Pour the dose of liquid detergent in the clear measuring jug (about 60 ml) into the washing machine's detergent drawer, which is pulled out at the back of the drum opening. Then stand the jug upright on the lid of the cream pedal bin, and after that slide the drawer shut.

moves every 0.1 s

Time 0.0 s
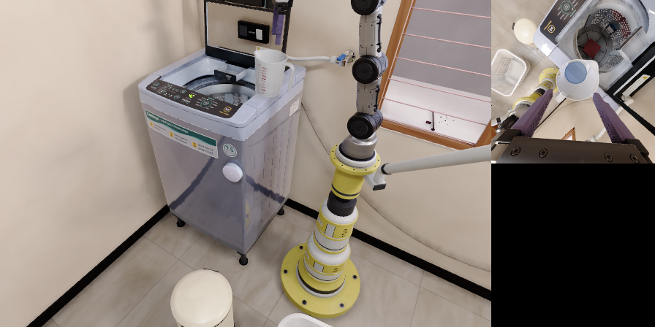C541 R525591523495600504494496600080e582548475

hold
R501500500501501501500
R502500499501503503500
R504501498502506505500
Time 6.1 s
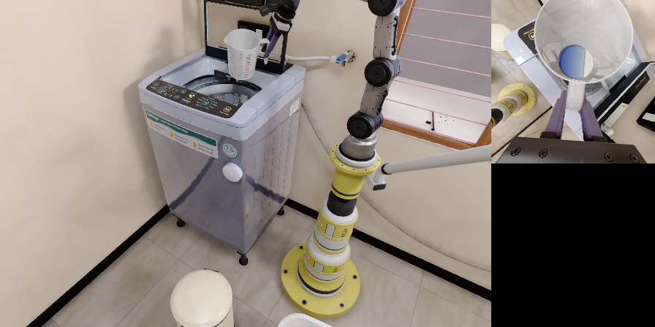C541 R515607533463590521473467590022e590547469

R475494518512475497500
R476495518512476497500
R476495518512476497500
R476495517513476497500
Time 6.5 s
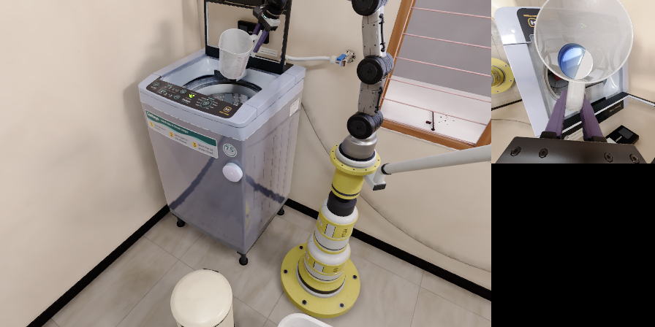C541 R504605541459589522440456567022e582549477

R477496516513476497500
R478496517513476497500
R477496517514476497500
R477496517514477496500
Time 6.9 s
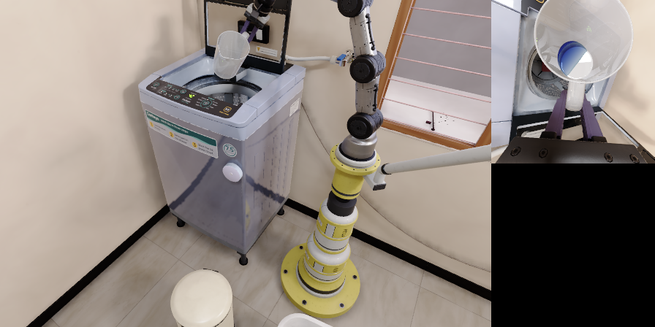C541 R494604549456586525419450530022e574551483

R477496517514477496500
R478497517514477497500
R478497517515477497500
R477497517516478497500
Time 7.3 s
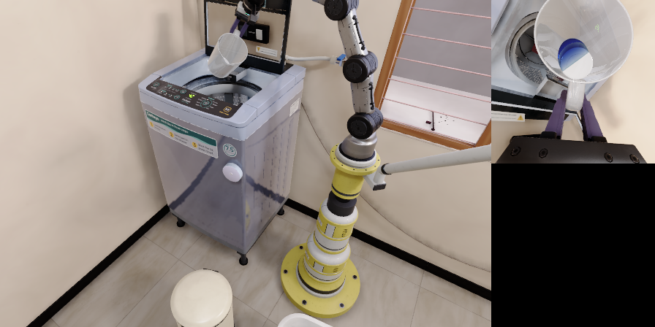C541 R484603557452583528412454488022e567556490

R477498517516478496500
R477499518516478496500
R477499519516478497500
R478500519516478497500
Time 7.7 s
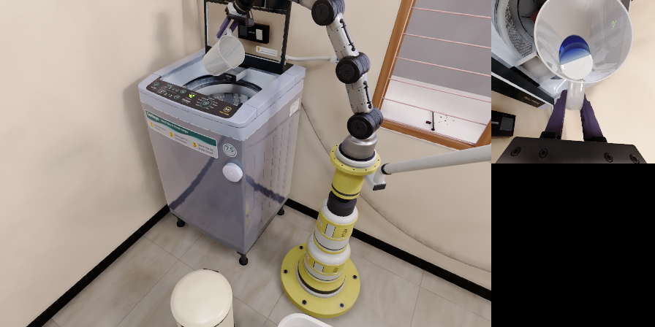C541 R473602565447579531421467449022e560561496

R478501520516479496500
R478502520517480496500
R480502519516481497500
R482502518515482497500
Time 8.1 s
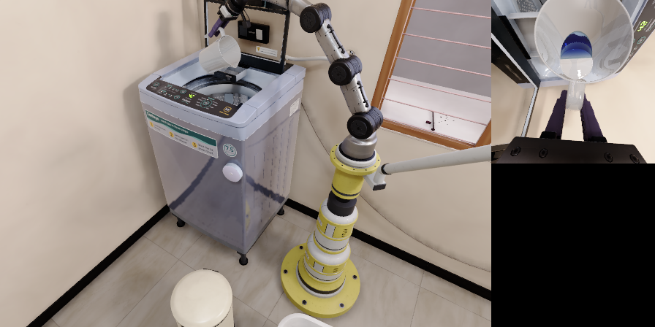C541 R464603573442574533440488421022e553569503

R484504517515484497500
R485505516515485497500
R487505516514486497500
R488505516513488497500
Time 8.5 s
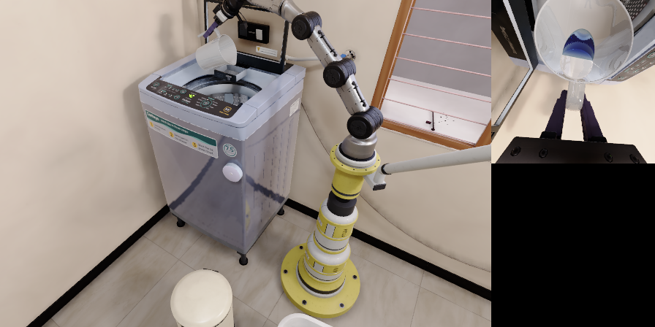C541 R457606581437570535460510409022e548576509

R489505515512489498500
R491506514511490498500
R493505511508493499500
R495503506505495499500
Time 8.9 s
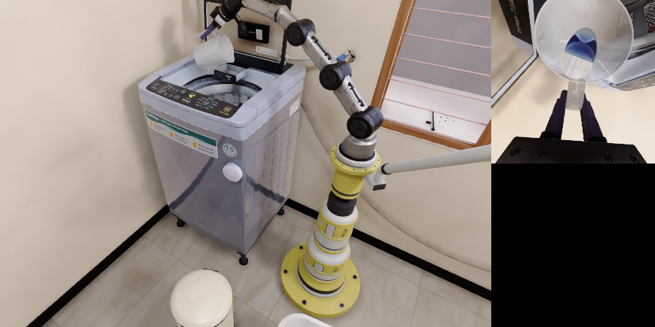C541 R453608587434566536474526407022e545582514

hold
R500500501
hold
hold
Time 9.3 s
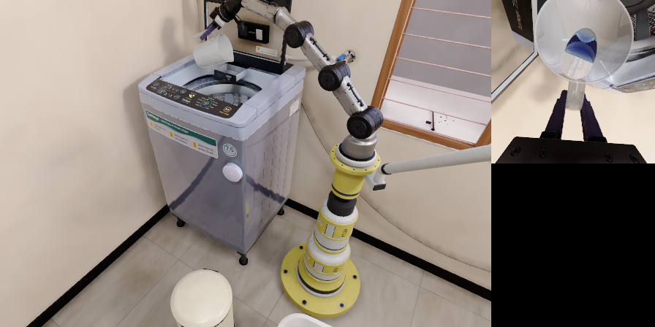C541 R452609588434565536477528407022e544584515

R500499500501500501500
R501498500502500503500
R502498500502500504500
R503498500502500505500
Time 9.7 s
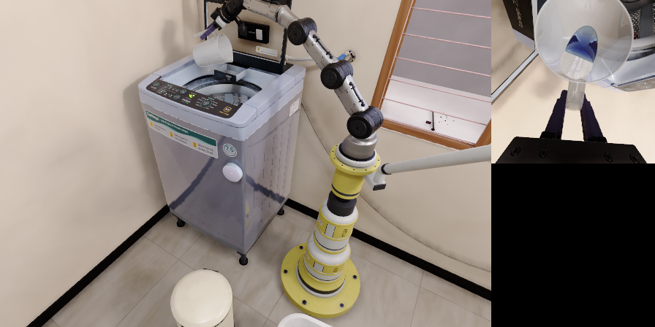C541 R452608588431562538475529407022e546580513

R504498500502499506500
R505497501503500507500
R506496500503500507500
R507496498502500506500
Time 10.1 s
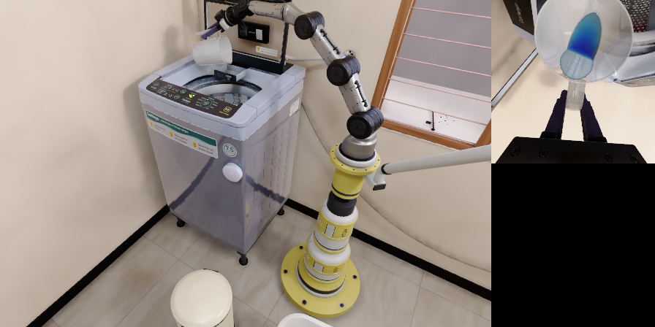C541 R454607588425553539473530408022e551575510

R507496497502500505500
R507497497502500505500
R507497497502500505500
R507497497502500505500
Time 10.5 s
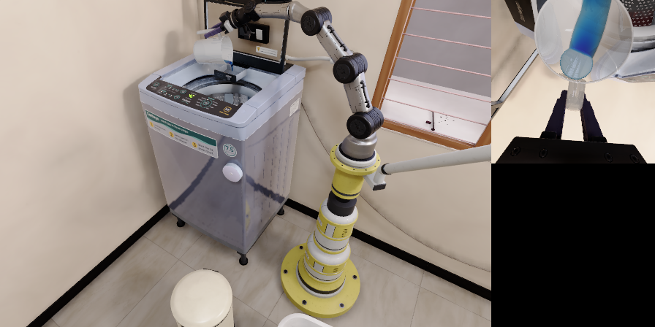C541 R457606587421545541470530409022e556571507

R506497498502500505500
R507497498502500505500e507494495
R507497497502500505500
R507497497502500505500
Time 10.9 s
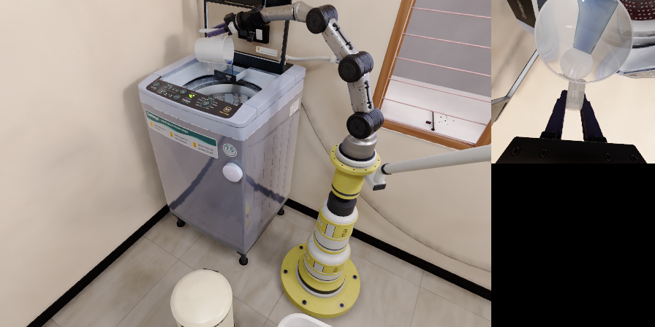C541 R460604586417537542468530410022e559569505

R506497497502500505500
R507497497502500505500
R507498497502500505500
R507497498502500505500
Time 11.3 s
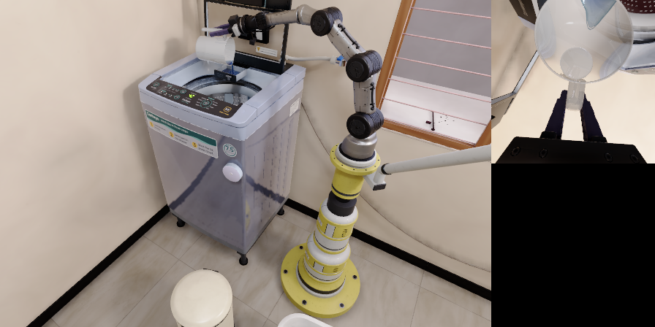C541 R463603585415529543465530411022e563571502

R507497498503500505500
R507497497503500505500
R507497496502500505500
R507497497502500505500
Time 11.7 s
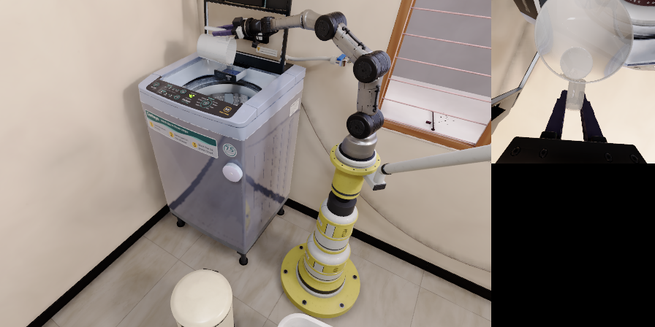C541 R466602583413521544463530412022e566574500

R507498498502500505500
R506498498502500505500
R504498498501500504500
R503499499501500502500
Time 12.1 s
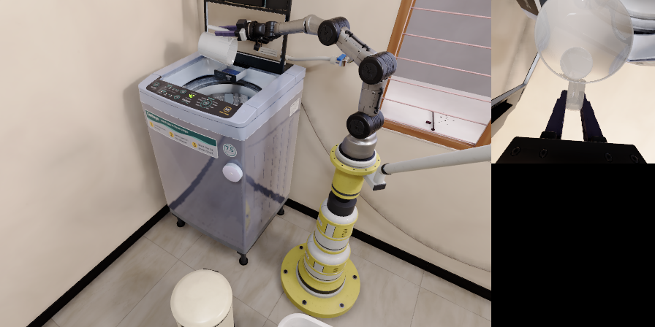C541 R469601582412514545460530413022e568577498

hold
hold
hold
hold
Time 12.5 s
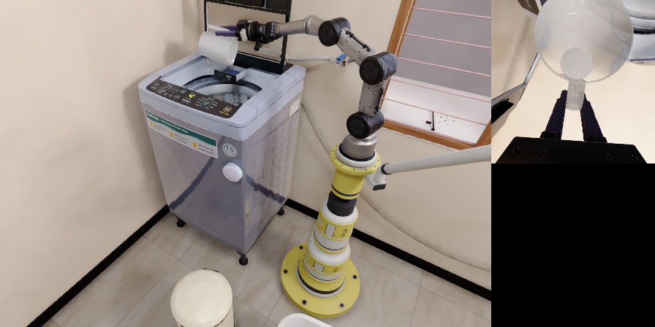C541 R469601582412513545460530413022e569577498

R500500500500500501500
hold
R500499500
hold
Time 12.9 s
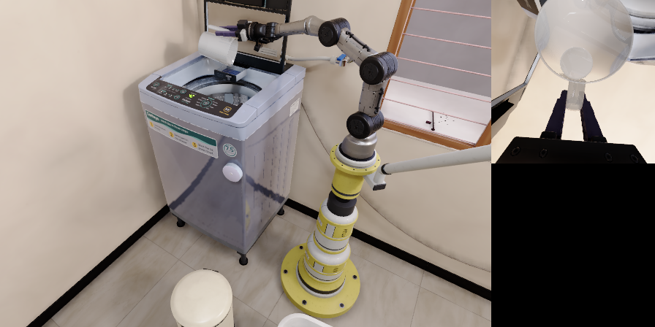C541 R469601582412512545460530413022e569577498

hold
hold
hold
hold
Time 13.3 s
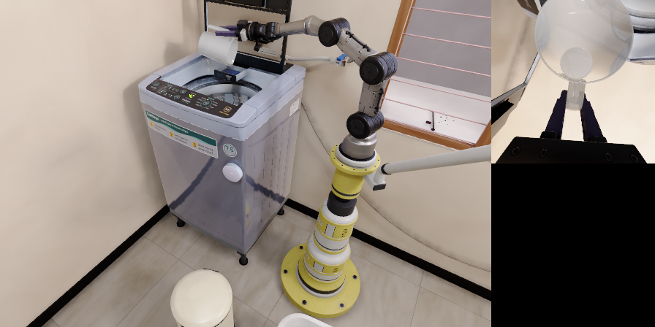C541 R469601582412513545460530413022e569577498

hold
R497501501499499498500
R493502502498499495500
R487504505496500491500
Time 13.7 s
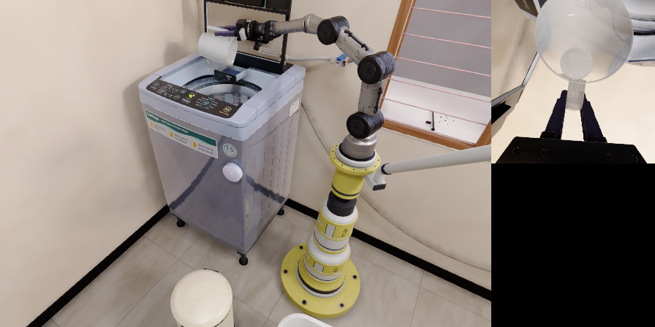C541 R468602583412517544462530412022e567576499

R483505507495500488500
R483505508495500488500
R483504506496500488500
R483503500500499487500
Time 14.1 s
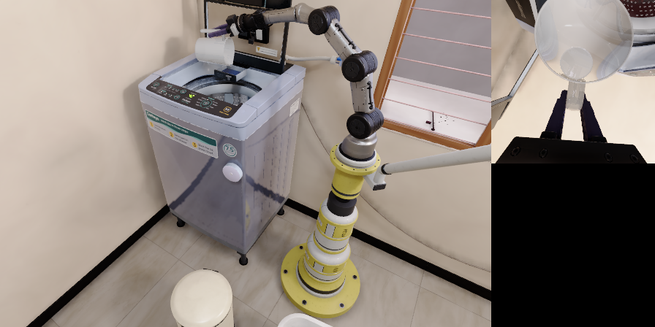C541 R460605586417537542468530410022e559570505

R484501493503497487500
R482498482507494485500
R481498472511491482500
R481497463514488481500
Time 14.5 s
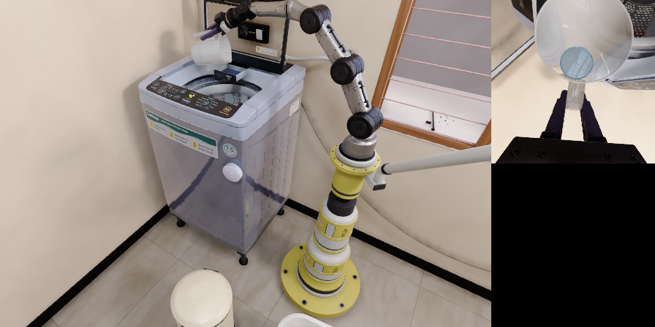C541 R452606578424552539485544412022e553569503

R482496456515486480500
R483494450517483481500
R483495446518481482500
R484495443518480483500
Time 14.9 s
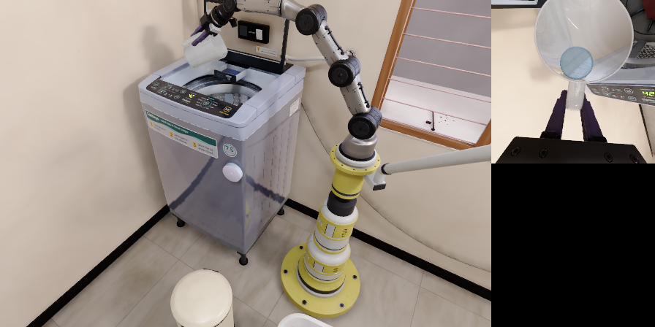C541 R445604556432564536522564427022e548567493

R485496442518479483500
R487498442518478485500
R488499442518478486500
R489500442518477487500
